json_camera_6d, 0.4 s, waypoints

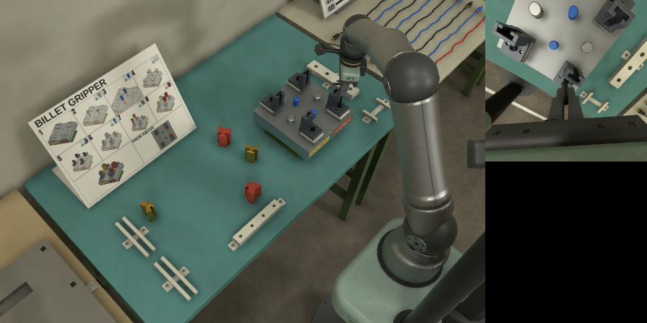R 291 -206 1425, 0 56 83, 10 -82 56, 6. Base. Camera 1251, 0 -57 -82
{"arm": {"position": [0.291, -0.206, 1.425], "rotation": [-0.994, -0.088, 0.057, 0.105, -0.824, 0.557], "gripper": 0.006}, "base": [0.000, 0.000, 0.000]}

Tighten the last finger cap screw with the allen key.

{"arm": {"position": [0.291, -0.206, 1.425], "rotation": [-0.485, -0.721, 0.494, 0.874, -0.401, 0.274], "gripper": 0.000}, "base": [0.000, 0.000, 0.000]}
